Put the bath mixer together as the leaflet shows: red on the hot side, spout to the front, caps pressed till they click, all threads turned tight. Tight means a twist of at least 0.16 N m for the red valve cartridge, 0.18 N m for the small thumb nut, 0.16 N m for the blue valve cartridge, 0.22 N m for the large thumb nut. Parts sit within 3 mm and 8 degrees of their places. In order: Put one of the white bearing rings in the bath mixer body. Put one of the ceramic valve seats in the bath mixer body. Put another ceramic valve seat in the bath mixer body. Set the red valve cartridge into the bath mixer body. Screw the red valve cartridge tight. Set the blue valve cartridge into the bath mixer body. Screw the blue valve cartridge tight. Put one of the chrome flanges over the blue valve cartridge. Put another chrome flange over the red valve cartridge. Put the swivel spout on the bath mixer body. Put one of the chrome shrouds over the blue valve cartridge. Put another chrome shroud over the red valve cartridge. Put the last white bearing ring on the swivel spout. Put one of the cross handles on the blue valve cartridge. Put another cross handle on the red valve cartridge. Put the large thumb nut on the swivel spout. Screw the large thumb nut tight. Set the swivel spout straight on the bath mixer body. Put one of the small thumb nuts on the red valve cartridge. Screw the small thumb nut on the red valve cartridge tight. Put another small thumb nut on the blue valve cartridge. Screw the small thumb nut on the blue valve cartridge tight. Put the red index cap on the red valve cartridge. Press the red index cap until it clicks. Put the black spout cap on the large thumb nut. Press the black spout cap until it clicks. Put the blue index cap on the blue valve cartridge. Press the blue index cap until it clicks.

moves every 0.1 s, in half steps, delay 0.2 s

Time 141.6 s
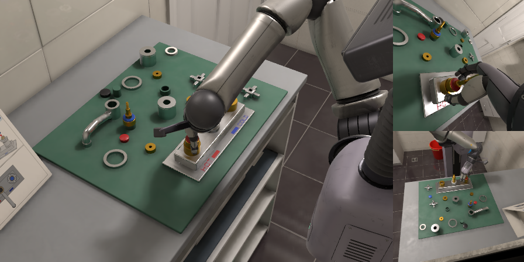C544 R501681429500600500490500599048t512509604i520570605m505569605r492534555e557606448

R449418534500438500500e551510538
R432448546500418500500e541534554
R420486556500404500500
R414510560500396500500
R414518560500394502500
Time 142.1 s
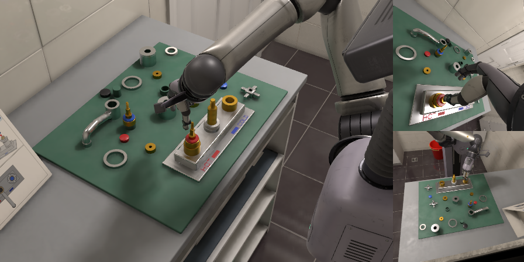C544 R490668436501600499447501584048t512509604i520570605m505569605r492533555e566609455

R414520560502394502500
R415520559502396502500e490572545
R417522557500398502500e471574536
R425526551500408502500
R441532542499428504500
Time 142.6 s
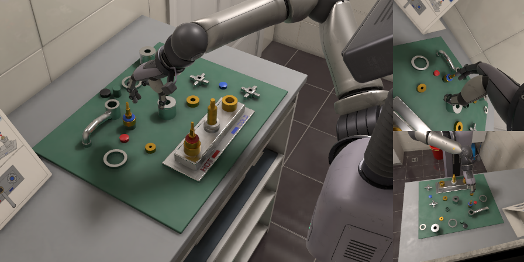C544 R472672449502600500402502522049t512509604i520570605m505569605r492533555e566623466

R461530526499452504500
R481520512
hold
hold
hold
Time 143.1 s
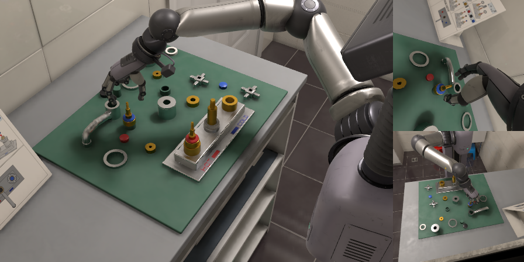C544 R463677456500600500401500487048t512509604i520570605m505569605r492533555e560632468

hold
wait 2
R501514496
R501532496
R500550498
R500554498502498500500
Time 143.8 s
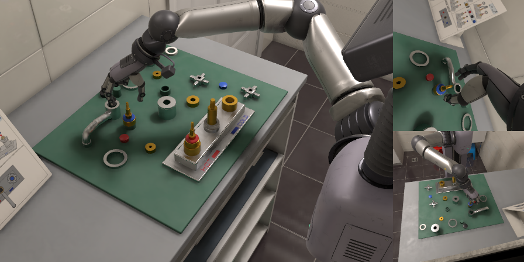C544 R463680455500600500401500487048t512509604i520570605m505569605r492533555e560632468

R500554498
R500548498
R500540498
R500530498e499516504
R501516496
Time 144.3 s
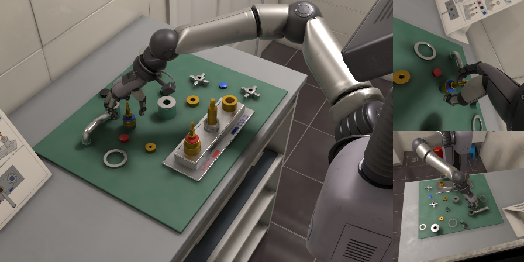C544 R463692456500600500401500486048t512509604i520570605m505569605r492533555e559635469

hold
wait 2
Rt500505500i500496500m500496500
Rt500512500i500488500m500488500
Rt500512500i500488500m500488500
Rt500511500i500489500m500489500
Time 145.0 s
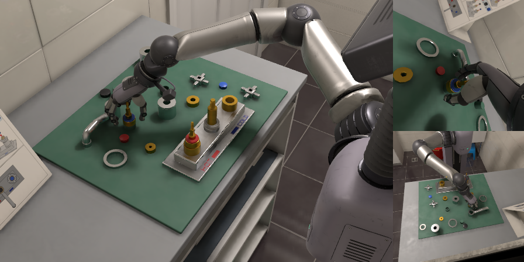C544 R463693455500600500401500486044t513511604i520568605m505568605r492533555e559637469

Rt500503499i500499499m500499499
Rt501510497i499498499m500497498r500501498
Rt502518494i499494498m500493496r500500497
R500498498t502519495m500492497
R500496498t501519495i499491498m500490497r500500498
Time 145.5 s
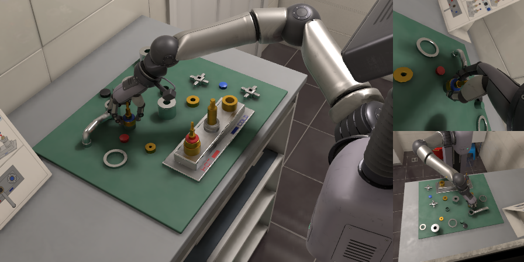C544 R463693456500600500401500486026t513520604i519558605m505559605r492534553e559637469

R500490498i499490498r500500498
R500482498r500500498
R500470498m499490497r500500498
R500460498r500500498
R500452498
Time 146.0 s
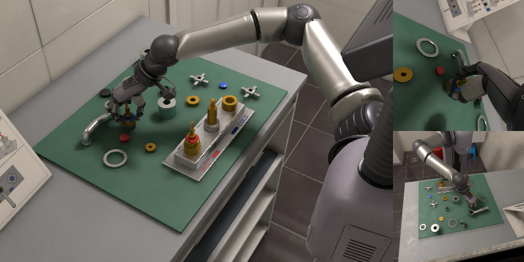C544 R463692456500600500401500486025t513521604i520557605m505558605r492534551e559636469

R500452498r500501498
R500466498
R500480498
hold
Rr500501499
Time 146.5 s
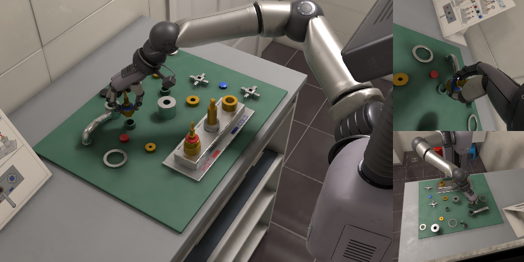C544 R463683456500600500401500487025t513521604i520557605m504558605r492535548e560633468

hold
R505496497
R520492501
R544484504
R576480509500498500500
R600478512500496500500e598516530
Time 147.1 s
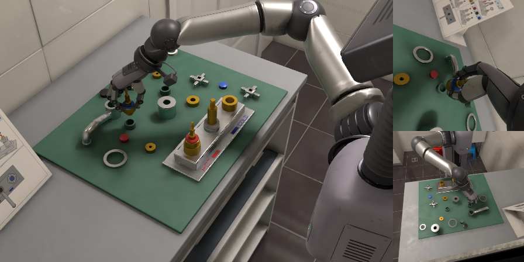C544 R468682456500600500401500486025t513521604i520557605m504558605r492536547e563633469

R616478514500494500500e610532531
R620478515500494500500
R622478515500494498500
R622480515500494498500
R622480515498494498500
